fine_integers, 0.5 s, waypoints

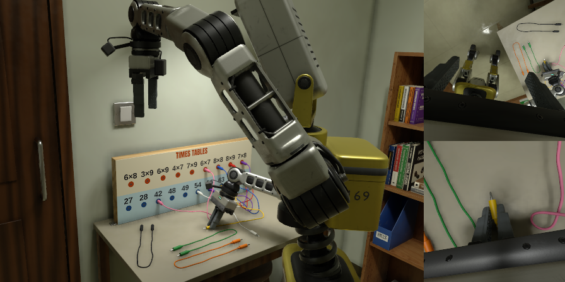R 266 -458 15, 41 23 -88, 49 -87 0, 11. L 401 -42 523, 0 0 -100, 0 -100 0, 110. Base. Camera 176 805 668, 8 -97 -25, -100 -9 3
26573,-45849,1530,-28442,-7394,-7093,1051,40090,-4216,52294,31412,11,9,11000,0,0,0

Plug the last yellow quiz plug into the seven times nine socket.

27483,-49102,10982,-30487,-95,-7519,0,40113,-4232,52303,31414,11,5,11000,-2,2,0
